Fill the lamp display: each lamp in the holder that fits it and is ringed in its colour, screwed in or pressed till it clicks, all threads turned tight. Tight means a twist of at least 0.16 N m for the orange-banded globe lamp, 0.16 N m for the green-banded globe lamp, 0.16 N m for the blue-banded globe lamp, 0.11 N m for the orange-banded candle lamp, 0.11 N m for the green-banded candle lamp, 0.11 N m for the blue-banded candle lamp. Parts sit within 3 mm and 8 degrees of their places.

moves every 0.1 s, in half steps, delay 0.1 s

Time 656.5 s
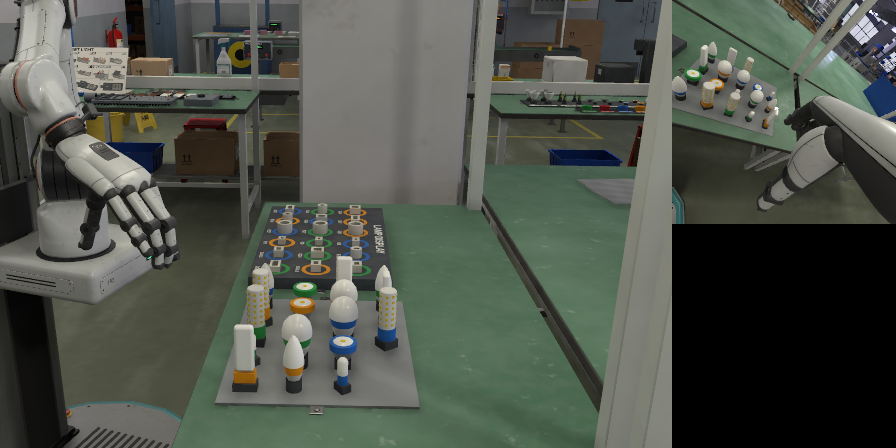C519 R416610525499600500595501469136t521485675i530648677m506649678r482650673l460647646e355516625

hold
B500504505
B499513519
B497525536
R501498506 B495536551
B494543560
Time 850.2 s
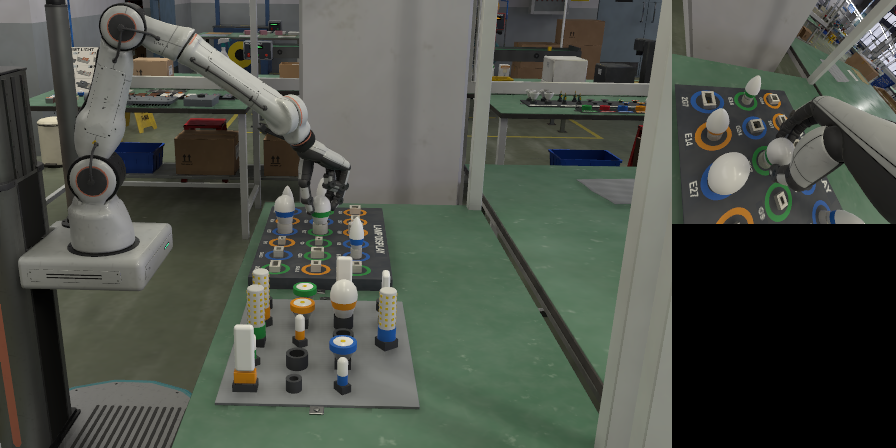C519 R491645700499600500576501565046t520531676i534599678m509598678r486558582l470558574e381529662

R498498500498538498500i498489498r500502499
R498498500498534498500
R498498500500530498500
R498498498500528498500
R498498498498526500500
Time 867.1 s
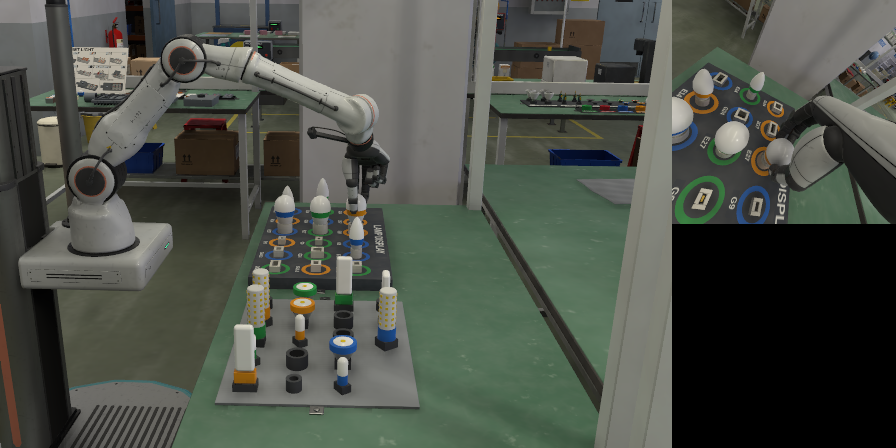C519 R515643700499600499525501597047t521531676i534599678m509599678r486561579l468560572e415547661

R498500498500574498500t501515498i499492499m500495499
R497500496499574496500
R498500498499568496500
R498500498500560498500
R498500498498552498500
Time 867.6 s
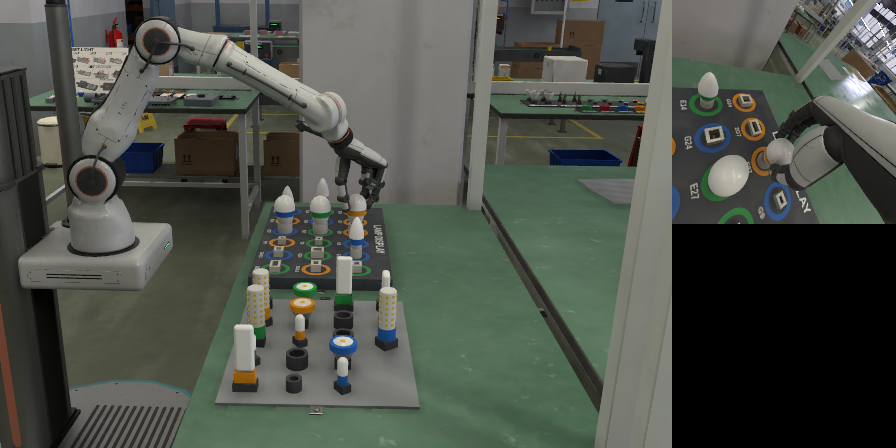C519 R515643700499600500581501559047t521531677i534599679m509600678r486561579l468560572e398536664

R498500498498544498500
R498500498498538498500
R498500498498536498500
R498500498498534500500
R498500498498532500500
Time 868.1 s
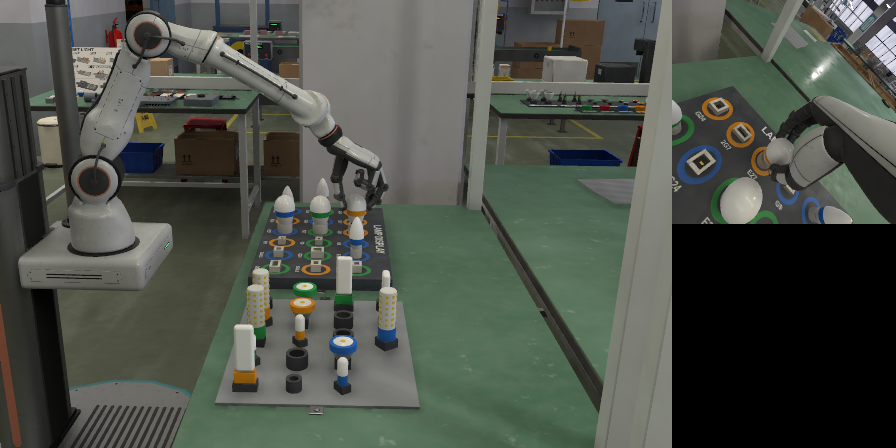C519 R515643700499600500596501528047t521531677i534599679m509600678r486561579l468560572e394534666

R498500498498534500500
R498500498500538500500
R498500498500542500500t502514497i498491498m500494498
R498502498498546500500
R498502498498554500500
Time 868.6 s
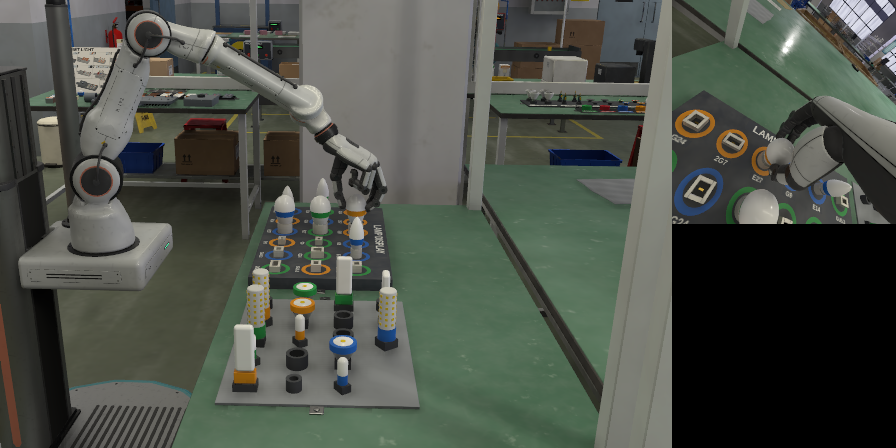C519 R515643700499600500600501493047t521531677i534599679m509600678r486561579l468560572e392534668

R498500498498564500500
R498500498498578500500
R498500498498588500500
R498500498498594500500
R498500498498592502500
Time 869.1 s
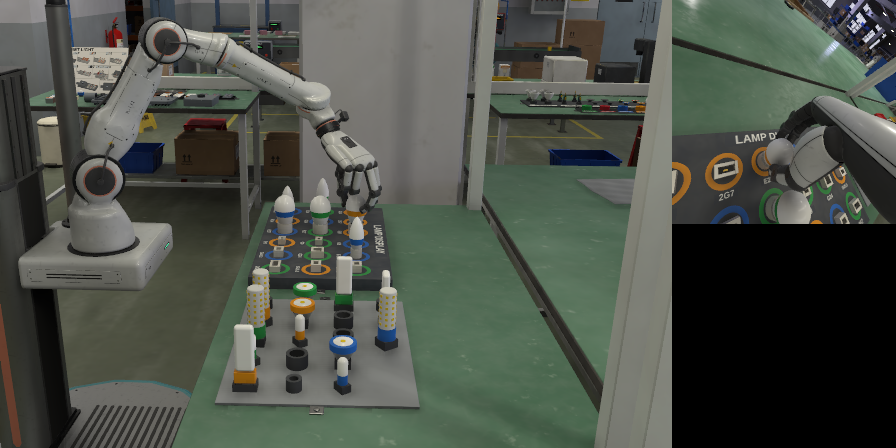C519 R515643700501600501572500431047t521530677i534599678m509599678r486561579l468560572e399538676

R498500498498590502500
R498500500498588502500
R498500500499584504500
R498500498501578504500
R498500498500568502500
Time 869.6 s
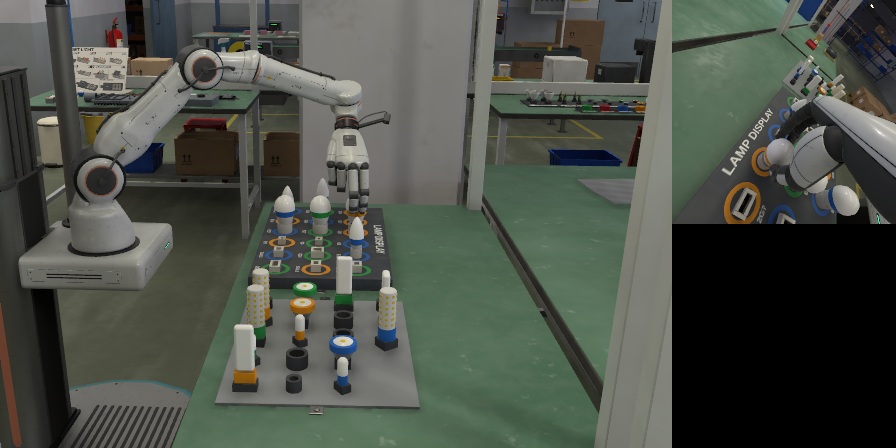C519 R515643700501600499500499400047t520530676i534599678m509599678r486561579l468560572e417555687

R498500498500556502500
R498500500502534502500t504515497
R498500500502514502500
hold
hold
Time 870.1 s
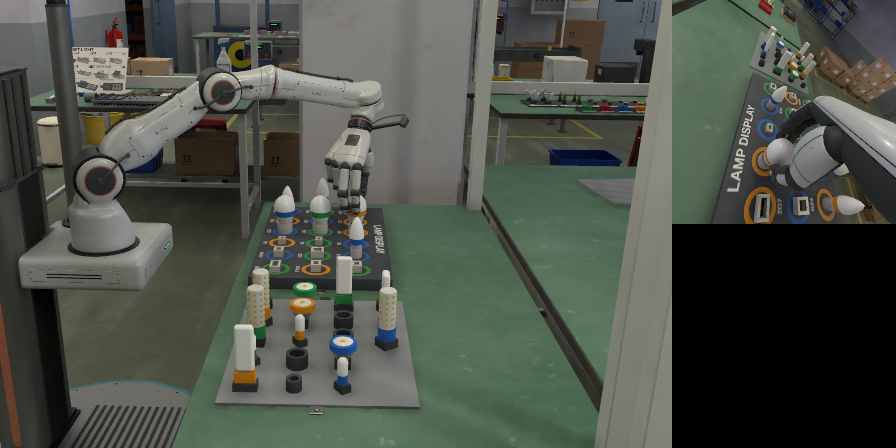C519 R515643700501600499465499406047t520531676i534599678m509600678r486561579l468560572e427568690

R498498498500500500500
hold
hold
hold
R498498498502496502500t504513498i499492498m500495499
R498500498502494502500t502506499i499497499m500498499
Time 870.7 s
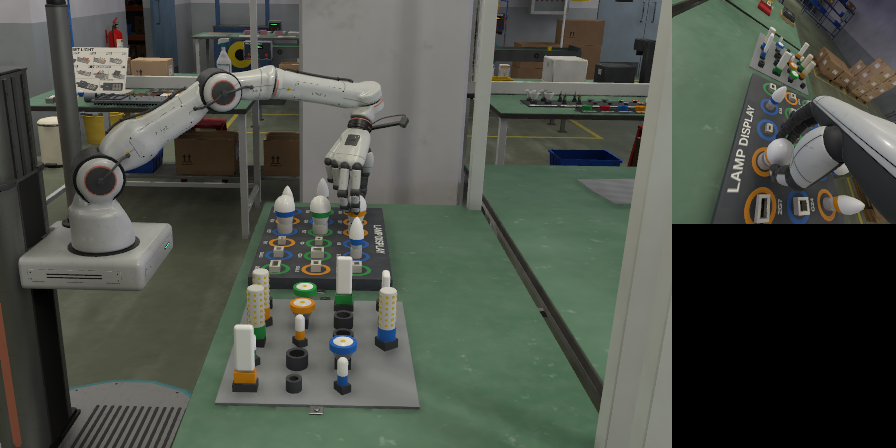C519 R515643700501600498466499406047t520531676i534599678m508599678r486561579l468560572e427569690

R498500498502494502500t499500500i500501500m500501500
R498498498502492502500t499499500i500501500
R498498498502488502500t499499500i500501500m500502500
R496498501500480500500t500498500i500502500m500502500
R496498501500466500500t500497500i500504500m500504500
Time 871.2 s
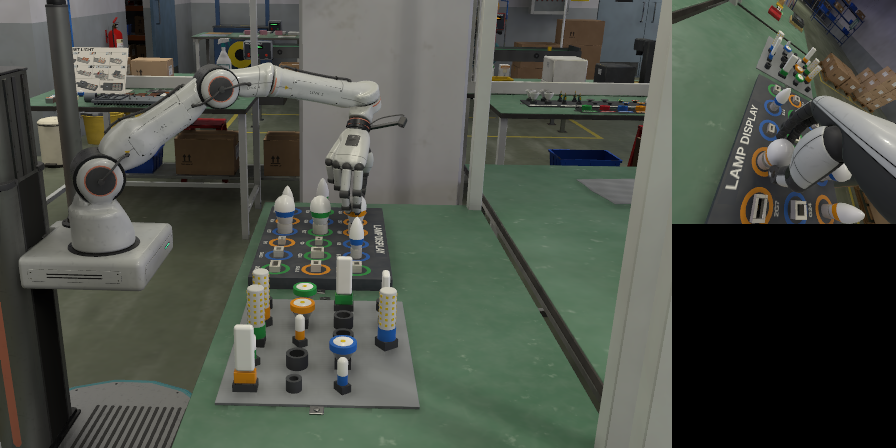C519 R515644699500600499474499403051t520528676i534601678m508601678r486561579l468560572e426566690

R496498499500454500500t500496500i500506500m500504500r500497504l501498505
R498496498502440500500t501499500r500495506l500498504
R498496500502430500500i500502500m500502500r500499507l501497507
R498496500502420498500r500499505l501499503
R498496498500414498500t500501500l502497505
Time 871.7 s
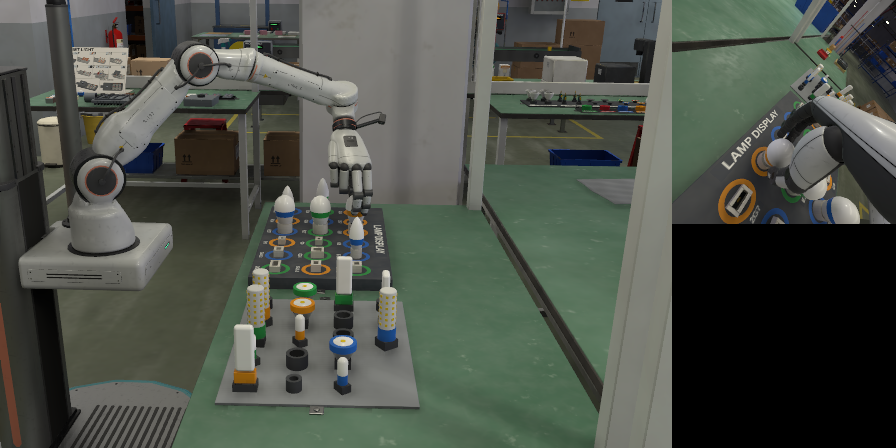C519 R515644700499600499527500404059t521526676i534607678m508606678r486558586l469557578e415552686

R496496499500412498500r500500503l501498504
R498496498502410500500r500500503
R498496498502410500500r500500503l500500502
R498496498502408498500r500500503l500501502
R496496499504422497500r500500503
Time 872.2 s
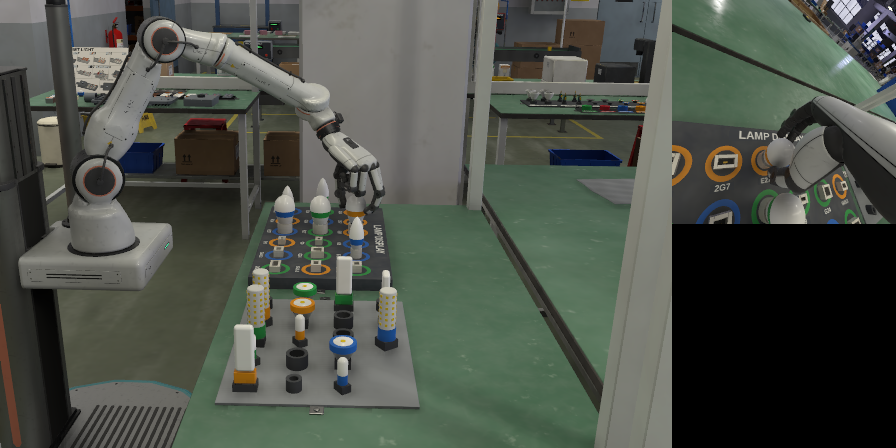C519 R515644700498600498590501457059t521526676i534607678m508607678r486557592l470555583e398537675

R497494496504436497500
R499494496504448497500
R499496496504458497500
R500496498502462500500
R500496498502466500500
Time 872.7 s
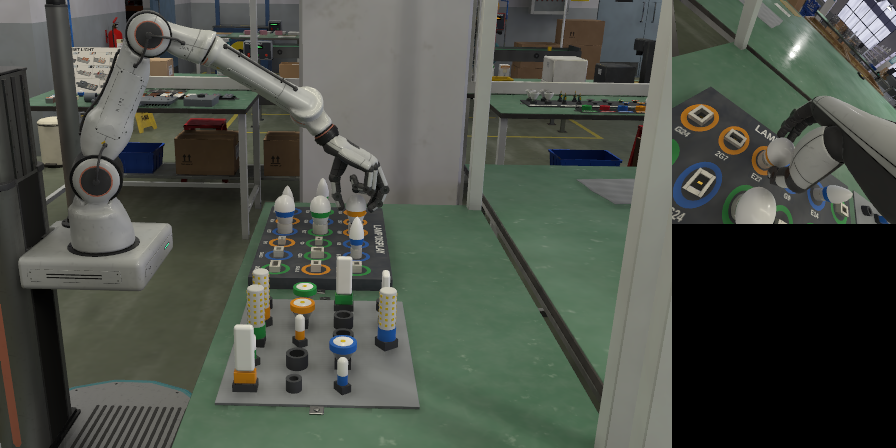C519 R515644700499600498600501509059t521526676i534607678m508607678r486557594l469555585e393534668

R500496498502468500500
R499498496502468500500
R500498498502466500500
R500498498502464500500
R498496500502462502500
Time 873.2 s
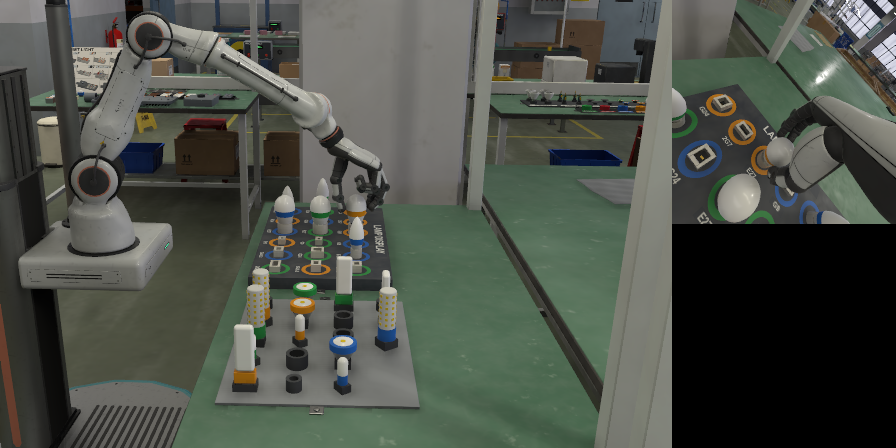C519 R515644700500600498590501543059t521526676i534607678m508607678r486557594l469555585e395535665

R498496498502458502500
R500496500504450499500
R500496500504442499500
R500496500502434502500
R500498500502424502500
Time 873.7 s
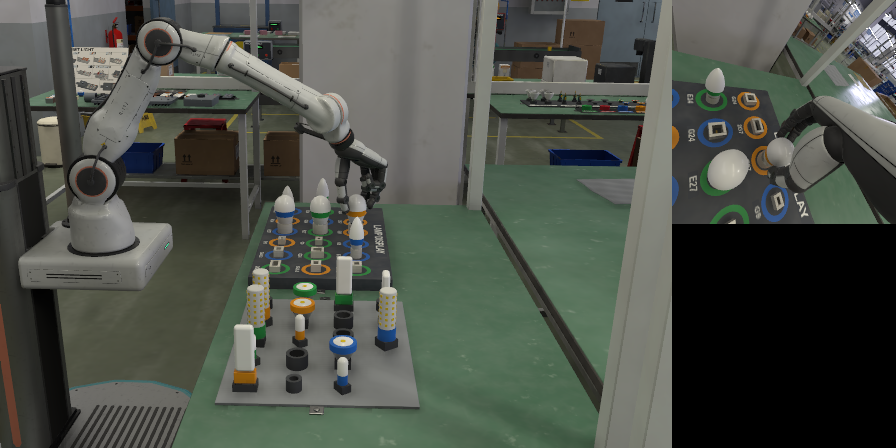C519 R515644700500600498565501576059t521526676i534607678m508607678r486557594l469555585e401537663

R500498500502424502500
R498498498502434502500
R498496498503458504500
R498498498503482504500
hold
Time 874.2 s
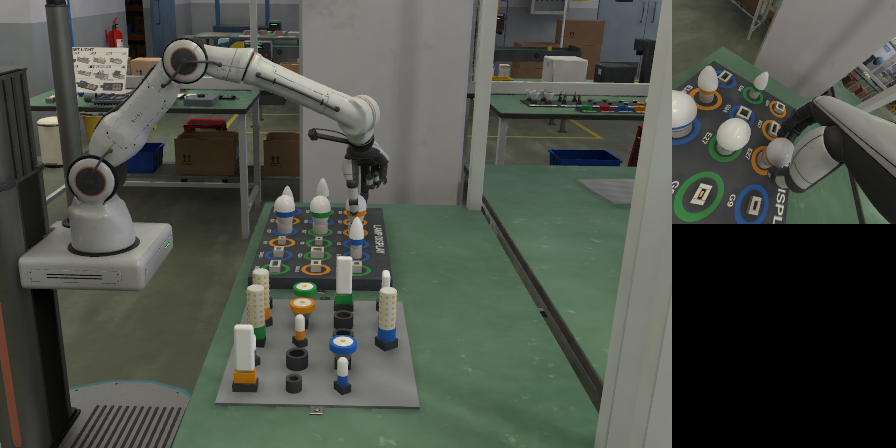C519 R515644700500600499515501599059t521526676i534607678m508607678r486557594l469555585e416548661

hold
Ri500499500
R500498500500504500500t500505500i500494500m501495500
R500498500500508500500
R498496500500508500500t500504500i500494500m500495500
R496496499500510500500t500499500i500494500m500495500
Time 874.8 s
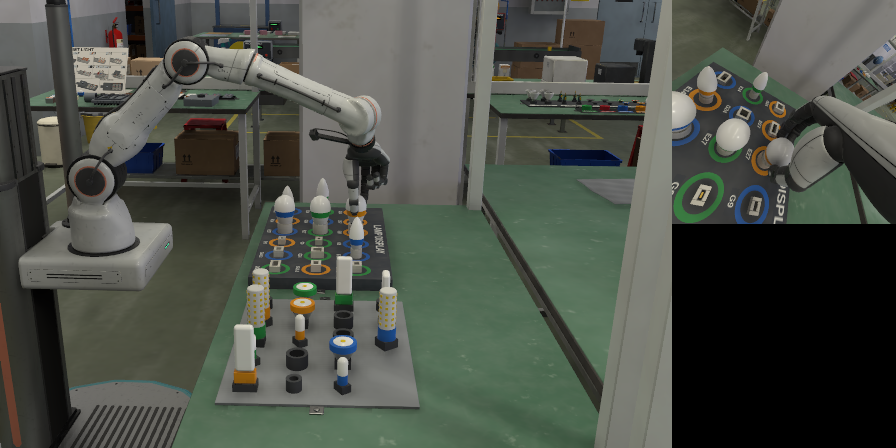C519 R515644700499600499519501598051t521530677i534601678m509602678r486557594l469555585e416547661

R498498498500512498500i500499500m500495500
R498498498500514498500t501501500i500498499m500499500
R497498496500520500500t501508499i499496499m500499499r500500498l501500499
R500498498500532500500t501513498i499493498m500496498r500500496l501501496
R498498498500552498500t501515498i499492499m499494498r500500496
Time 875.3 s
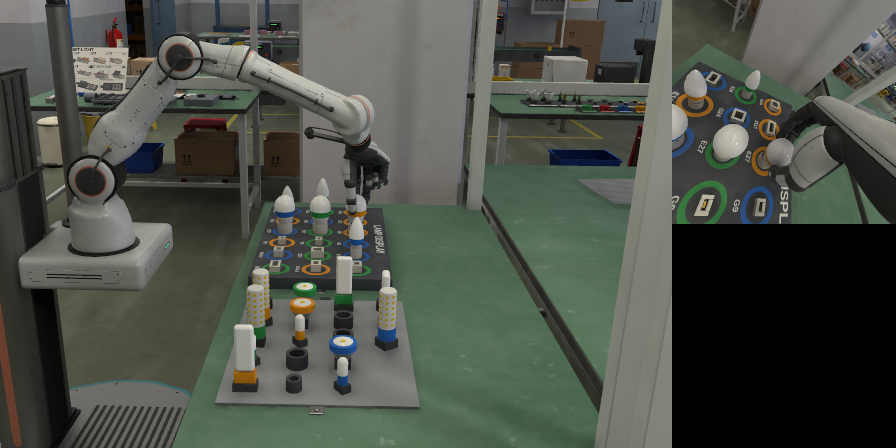C519 R515644700499600499531501595049t521529677i534600678m509600678r486557593l470555584e412545661

R498498498500568498500r500500496l501501496
R498498498500570498500i499492499r500500496l501501497
R498498498500564498500m500494498r500500496l501501497
R498498498500554498500r500501496l500501497
R498498498498548498500r500501496l500500497
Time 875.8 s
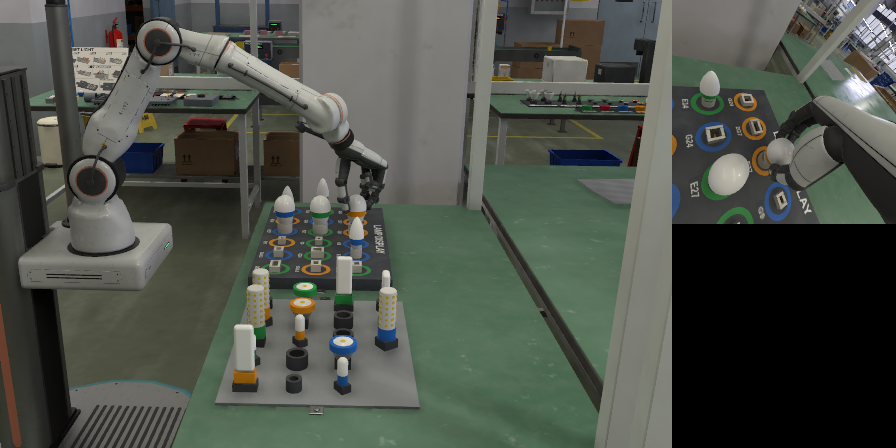C519 R515644700498600500577501564047t521531677i534599679m509600678r486557587l470557578e400537663

R498498498498542498500r500501496l500501497
R498498498498538498500
R498498498498534498500r499501497l500501498
R498498498498532498500
R498498498498532500500r499502498l500501498
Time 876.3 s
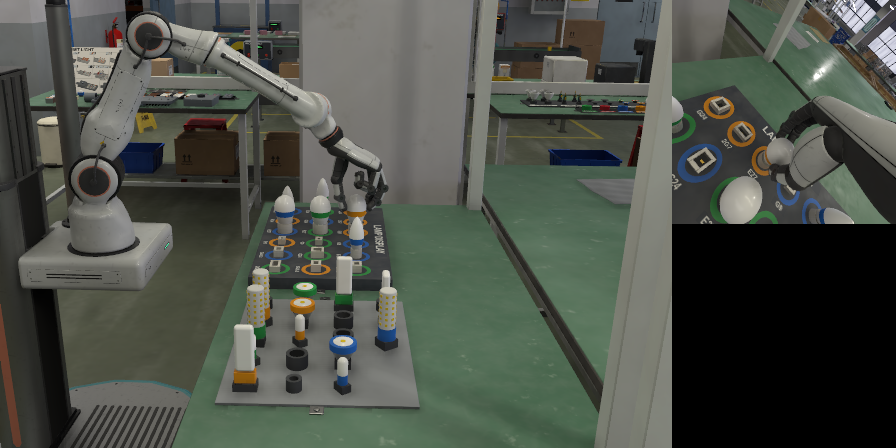C519 R515644700499600500596501529047t521531677i534599679m509600678r486558581l470559574e394534666

R498498498500534500500
R498498498500538500500
R498498498498542500500
R498500498498548500500
R498498498498554498500
